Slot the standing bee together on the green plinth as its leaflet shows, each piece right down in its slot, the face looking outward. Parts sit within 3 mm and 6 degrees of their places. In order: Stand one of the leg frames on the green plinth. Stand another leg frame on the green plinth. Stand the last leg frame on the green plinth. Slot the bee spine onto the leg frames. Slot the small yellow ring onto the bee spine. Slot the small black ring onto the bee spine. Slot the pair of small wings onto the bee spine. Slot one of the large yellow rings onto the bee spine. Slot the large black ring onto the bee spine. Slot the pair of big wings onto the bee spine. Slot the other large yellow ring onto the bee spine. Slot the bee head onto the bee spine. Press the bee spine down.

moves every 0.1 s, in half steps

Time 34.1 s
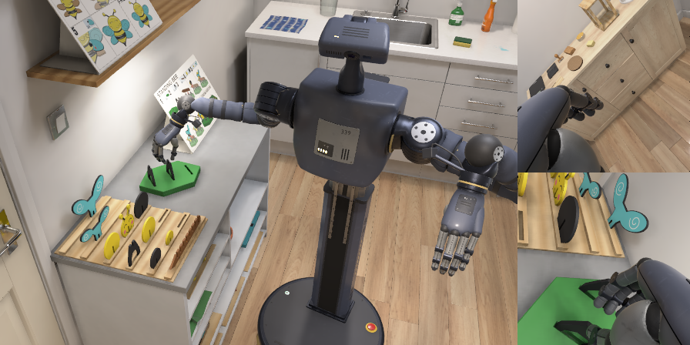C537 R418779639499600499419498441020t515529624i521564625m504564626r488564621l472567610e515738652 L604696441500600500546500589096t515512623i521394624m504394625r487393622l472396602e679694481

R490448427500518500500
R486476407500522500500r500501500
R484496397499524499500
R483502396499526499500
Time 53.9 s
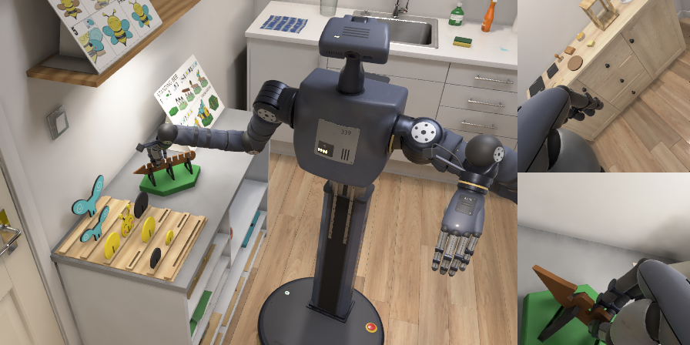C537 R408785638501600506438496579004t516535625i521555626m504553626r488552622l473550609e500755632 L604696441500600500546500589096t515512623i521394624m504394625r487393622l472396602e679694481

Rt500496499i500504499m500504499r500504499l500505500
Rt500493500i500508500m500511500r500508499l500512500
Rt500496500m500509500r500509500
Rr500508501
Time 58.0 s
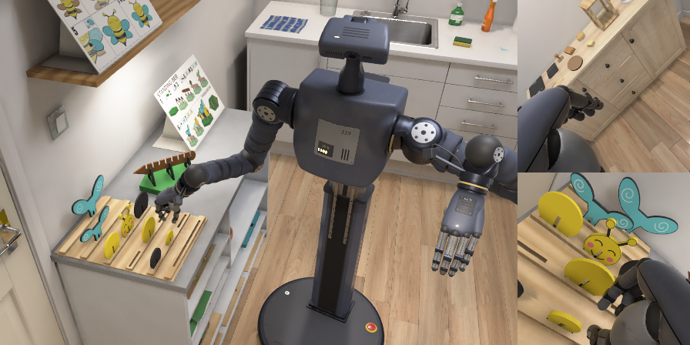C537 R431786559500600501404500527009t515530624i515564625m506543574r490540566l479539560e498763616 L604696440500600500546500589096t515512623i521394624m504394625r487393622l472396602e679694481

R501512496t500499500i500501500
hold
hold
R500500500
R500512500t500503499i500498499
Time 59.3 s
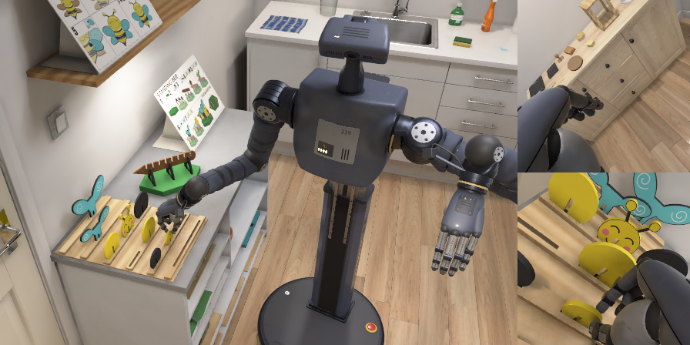C537 R431797559500600500404500527001t515535624i516559625m506543574r490540566l478539560e502763617 L604696441500600500546500589096t515512623i521394624m504394625r487393622l472396602e679694481

Rt500504500i500496500
Rt500504500i500495500
Rt500502499i500497499
Rt501506497i501493497m500500498r500500498l501500498
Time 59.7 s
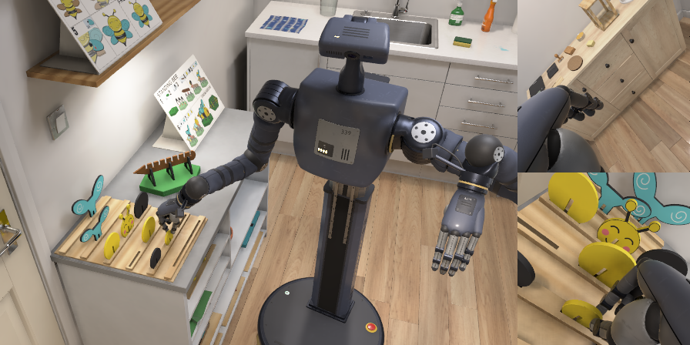C537 R431797559500600500404500527000t515538625i516556626m506543574r490540566l478539560e502763617 L604696441500600500546500589096t515512623i521394624m504394625r487393622l472396602e679694481

Rt501511496i502489495m500500497r500500497
Rt501512496i502489496m500500497r500500497l501500497
Rm500500497r500500497l501500497
Rm500500497r500500497
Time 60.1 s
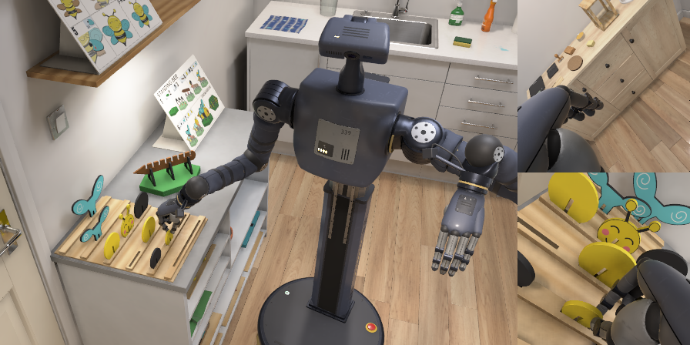C537 R431797559500600500404500527000t515539624i516555625m506544571r490540563l479539557e502763617 L604696441500600500546500589096t515512623i521394624m504394625r487393622l472396602e679694481

R499488501m500500497r500500497l501500498
R499466501m500500497r500500497l500500498
R491450519499494501500
R480448547499486501500t502511496m500500497r500501497l500500498
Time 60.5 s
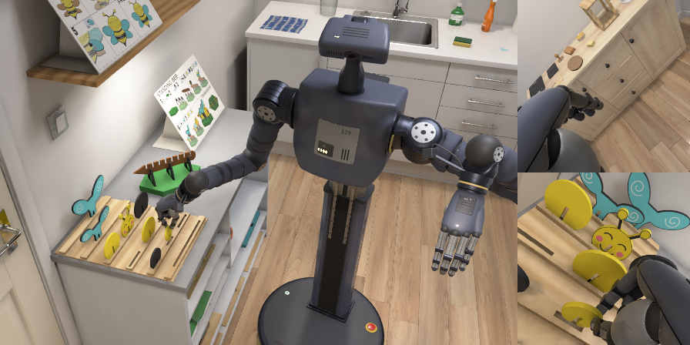C537 R430793560500600500403500526000t515539624i516555625m507544567r490540560l479539554e501763618 L604696440500600500546500589096t515512623i521394624m504394625r487393622l472396602e679694481

R471454572499480501500
R465464583500476503500m500500497l500501498
R463470589500476503500e508446585
R463472589499476504500m500501498r499501499l500501499
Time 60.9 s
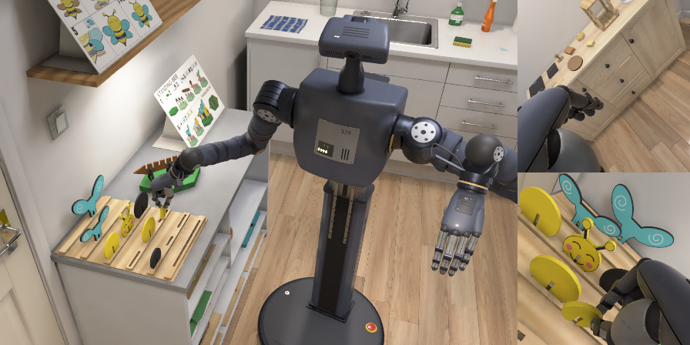C537 R424784575498600500401498511000t515539624i516555625m507544564r491541557l479540552e501753635 L604696441500600500546500589096t515512623i521394624m504394625r487393622l472396602e679694481

R463472589499474504500
R463472589500474503500
R463472589500476503500r500502499l500501499
R463472589497476503500e514454541
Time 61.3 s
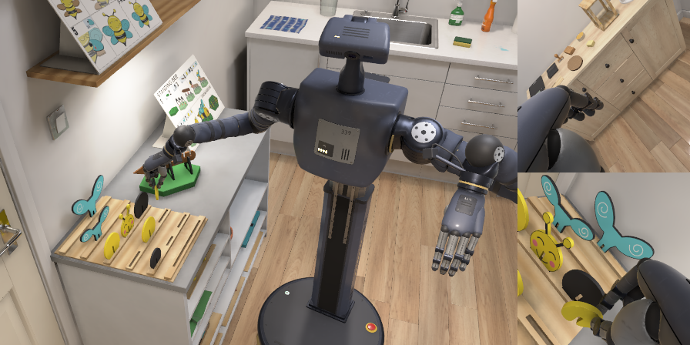C537 R414777597496600499401496489000t515539624i516555625m507545563r490542556l478541551e504740649 L604696441500600500546500589096t515512623i521394624m504394625r487393622l472396602e679694481

R463472589497474503500e515472525
R463472589499474504500e507494507
R464472587500476506500e500508494
R464474587500476503500e487494502
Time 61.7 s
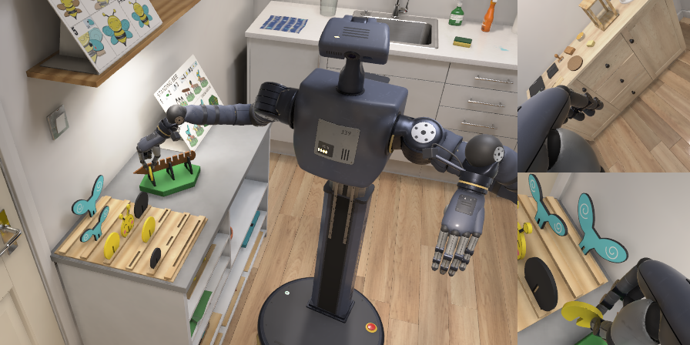C537 R406770616494600496405493471000t515539624i516555625m507545563r490543556l478541551e505737652 L604696441500600500546500589096t515512623i521394624m504394625r487393622l472396602e679694481

R463474586500474503500e475488504
R463474586500474503500e465492500
R472492567500480503500
R485518536
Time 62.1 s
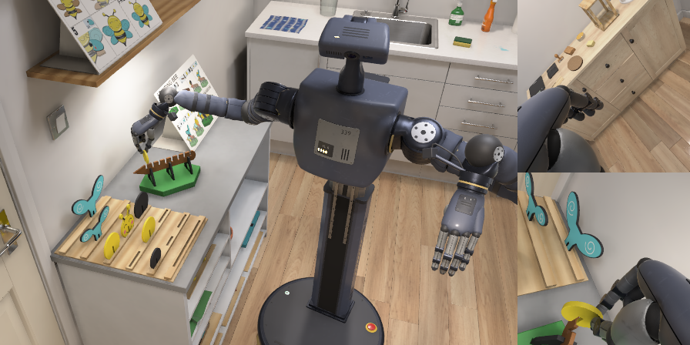C537 R398766634493600494411491455000t515539624i516555625m507545563r490543556l478541551e499735652 L604696441500600500546500589096t515512623i521394624m504394625r487393622l472396602e679694481

R496526513501496501500
R500514503
hold
R500500500
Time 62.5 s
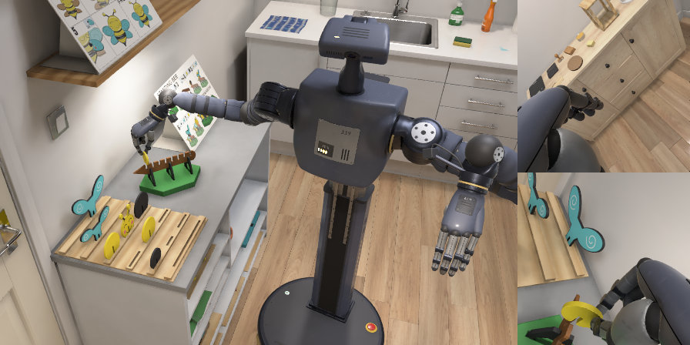C537 R398769635493600495412491453000t515539624i516555625m507545563r490543556l478541551e499736651 L604696441500600500546500589096t515512623i521394624m504394625r487393622l472396602e679694481

hold
R499502501
R497506500499502499500
R497512500497504497500
R499516501
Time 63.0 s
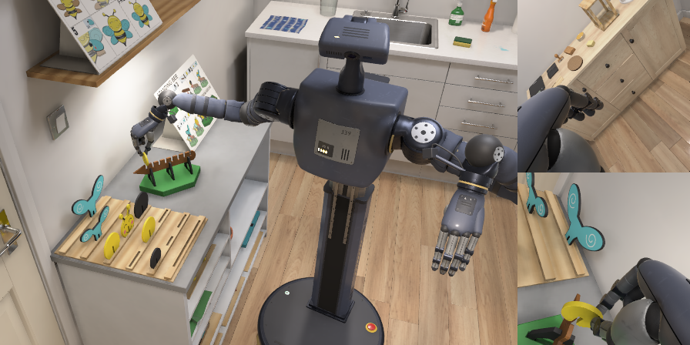C537 R397770635493600494412491454000t515539624i516555625m507545563r490543556l478541551e498736651 L604696441500600500546500589096t515512623i521394624m504394625r487393622l472396602e679694481

R499520501
R500524500
R500528500
R500530500
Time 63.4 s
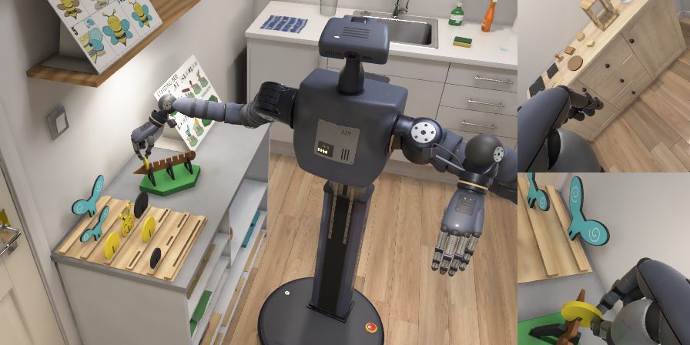C537 R397776636494600494411492455000t515539624i516555625m507545563r490543556l478541551e499738650 L604696441500600500546500589096t515512623i521394624m504394625r487393622l472396602e679694481

R500530500
R500530500
R501524501
hold
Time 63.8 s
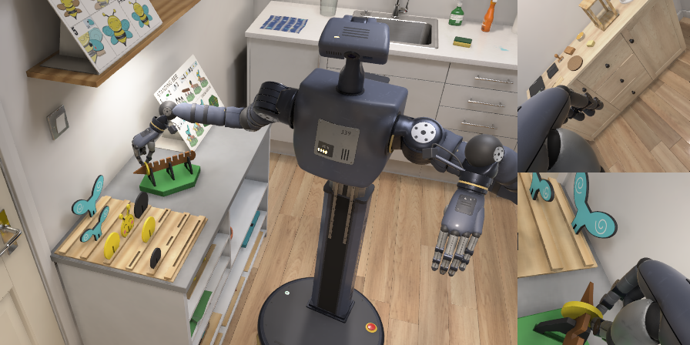C537 R397782636494600494411492455000t515539624i516555625m507545563r490543556l478541551e499740648 L604696441500600500546500589096t515512623i521394624m504394625r487393622l472396602e679694481

hold
hold
hold
R499500499t502505499i501494498
Rt501500500i500499500
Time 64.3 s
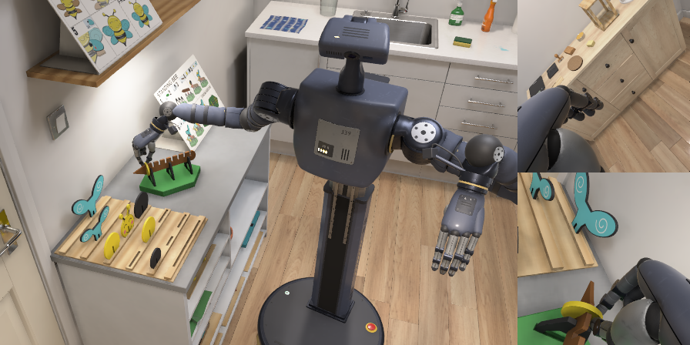C537 R397782636494600494411491455000t515538624i516555625m507545563r490543556l478541551e499740648 L604696441500600500546500589096t515512623i521394624m504394625r487393622l472396602e679694481

Rt500499500i500502500
Rt500498500i500503500
Rt500497500i500504500
hold
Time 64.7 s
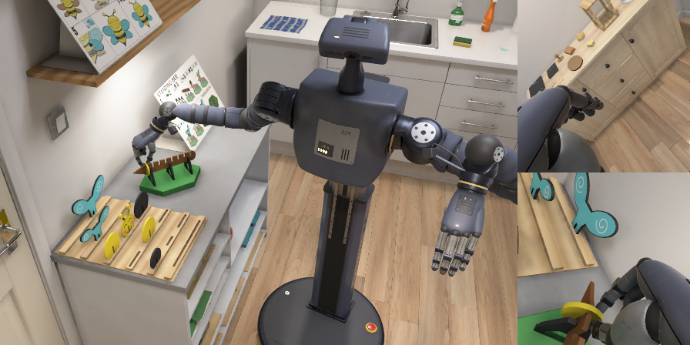C537 R397782635494600494411492455001t515536624i516558625m507545563r490543556l478541551e499740648 L604696441500600500546500589096t515512623i521394624m504394625r487393622l472396602e679694481

Rt500498500i499502500m500499503r500498502l500499501
R500498500t500498500i499501500m500500504r500499504l501498505
Ri499501500m500497505r500497504l500499504
Rm500499507r500499506l500501504
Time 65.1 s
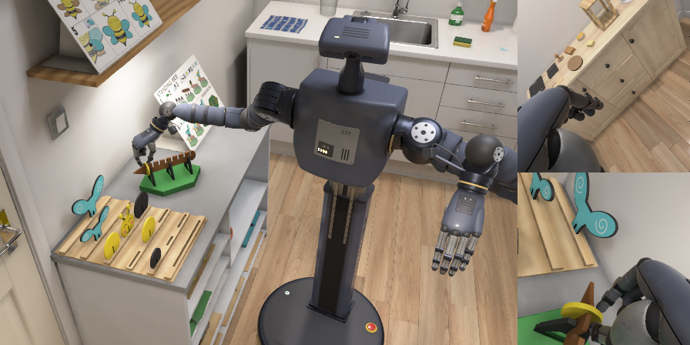C537 R397782635494600494411491455004t515533624i515561626m507543568r490540560l478540555e499740648 L604696441500600500546500589096t515512623i521394624m504394625r487393622l472396602e679694481

R500486500t500499500r500500504l501500504
R500462497r500500504l501499504
R505452474500504500500t500495501i499504500m499500502
R515462440499512499500m499500502r500500502
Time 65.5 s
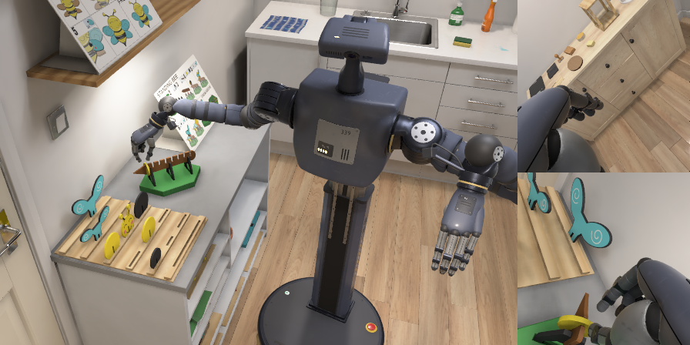C537 R397776633493600494411491456006t515532624i515562626m506543572r490540565l479539559e499739649 L604696441500600500546500589096t515512623i521394624m504394625r487393622l472396602e679694481

R525480413500518497500i500503500m500501502r500500501l500500501
R526494400501522499500t500499500
R526504397501522499500i500501500
R524506396500522497500
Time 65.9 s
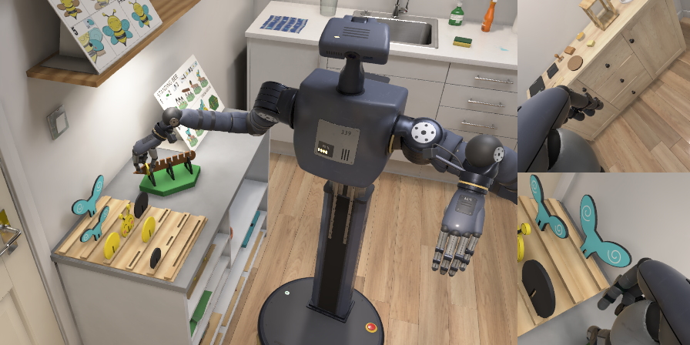C537 R404774610494600496404493472011t515529625i515565626m507544575r490540566l479539560e503744646 L604696440500600500546500589096t515512623i521394624m504394625r487393622l472396602e679694481

R524508396501522496500
R526508397501522496500
R526506397500522497500
R527506396500522497500
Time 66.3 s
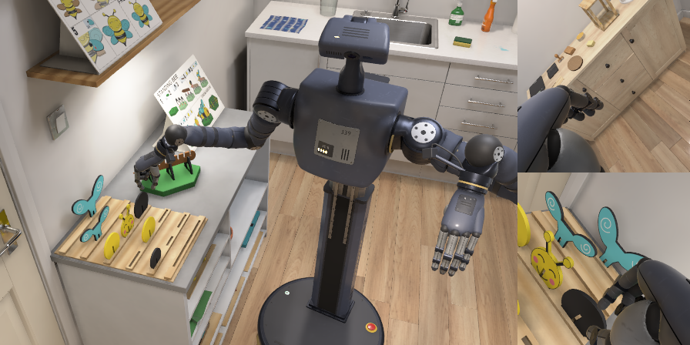C537 R409775588496600497401495488011t515529625i515565626m507544575r490540566l479539560e500752636 L604696441500600500546500589096t515512623i521394624m504394625r487393622l472396602e679694481

R527506396500522497500
R526508397501522496500
R524508399501520496500
R526506397501520499500
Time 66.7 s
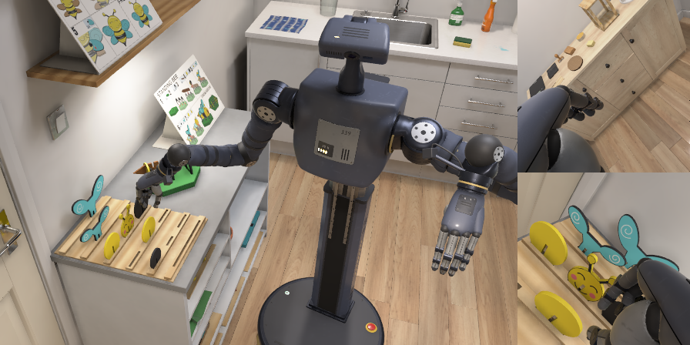C537 R414777568497600498400498502011t515529625i515565626m507544575r490540566l479539560e494760621 L604696441500600500546500589096t515512623i521394624m504394625r487393622l472396602e679694481

R526506397501522499500
R526506397501522496500
R526506397501520496500
R526508400501520496500
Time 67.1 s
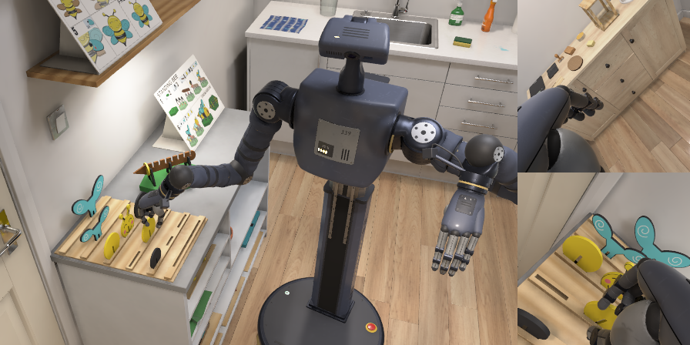C537 R420778546499600499402499519011t515529625i515565626m507544575r490540566l479539560e489765600 L604696441500600500546500589096t515512623i521394624m504394625r487393622l472396602e679694481

R520514420501516499500
R513524452500510500500
R506526479
R501514493499502499500
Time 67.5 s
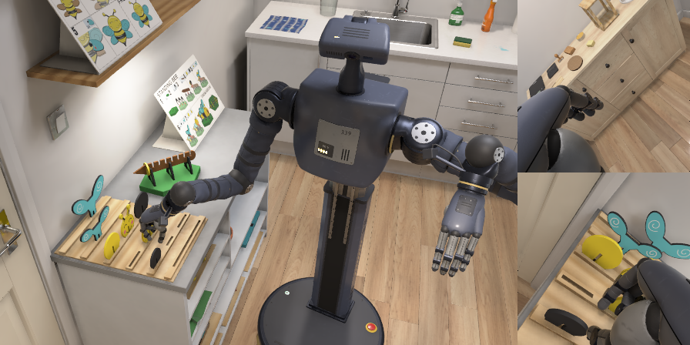C537 R424783534500600500404500527011t515529625i515565626m507544575r490540566l479539560e489766589 L604696440500600500546500589096t515512623i521394624m504394625r487393622l472396602e679694481

R500504500
hold
hold
R499520501t500505499i500496499
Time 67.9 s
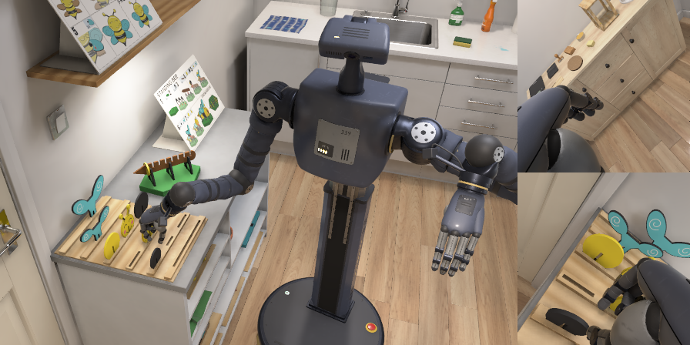C537 R423783534500600500404500528011t515529625i515565626m507544575r490540566l479539560e490767588 L604696440500600500546500589096t515512623i521394624m504394625r487393622l472396602e679694481

R497542503500498500500t501509498i501492498m500500498r500500498l500500498
R499548504t500503499i500498499m500500499r499500500l501500500
R499540501t501505499i501496499m500500498r500500499l500500499
R500526500t500501501i500500501m500500501r500500501l500500501
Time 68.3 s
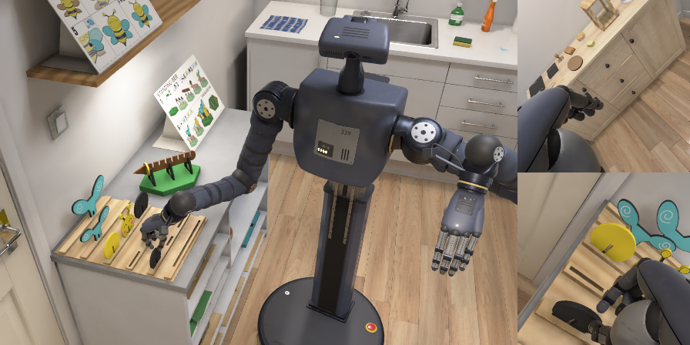C537 R423792534500600500404500527002t515535623i516560624m507544573r490540565l479539559e493767590 L604696441500600500546500589096t515512623i521394624m504394625r487393622l472396602e679694481

R500510500
R500502500t500502501i500499501r500500501
Rt500504500i500497500
Rt500505500i500496500
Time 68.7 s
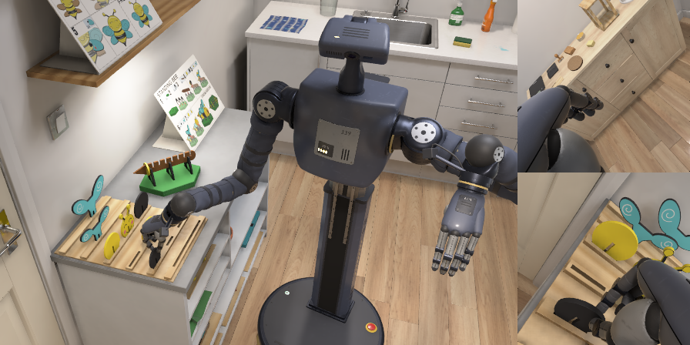C537 R423793534500600500404500527000t515538624i516558625m507544574r490540566l478539560e493767590 L604696441500600500546500589096t515512623i521394624m504394625r487393622l472396602e679694481

Rt499505500i500496500
Rt500502499i500498499
Rt501507497i501493497m500500498r500500498l501500498
Rt501511495i502488495m500500497r500500497
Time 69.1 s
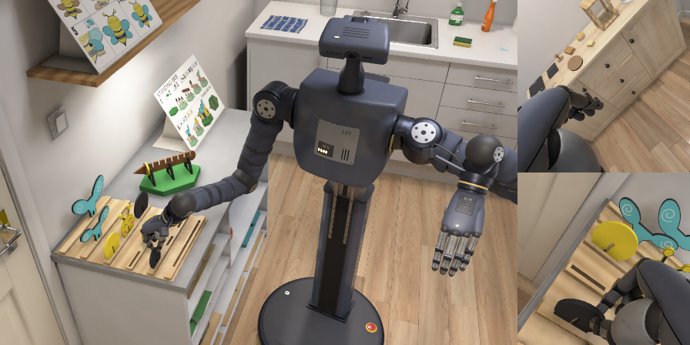C537 R423793534500600500404500527000t515539624i516557625m507544574r490540565l479539559e493767590 L604696441500600500546500589096t515512623i521394624m504394625r487393622l472396602e679694481

Rt501512496m500500497r500500497l501500497
Rm500500497r500500497
Rm500500497r500500497l501500497
R500496500t501511496m500500497r500500497
R500474500m500500497r500500497l500500498
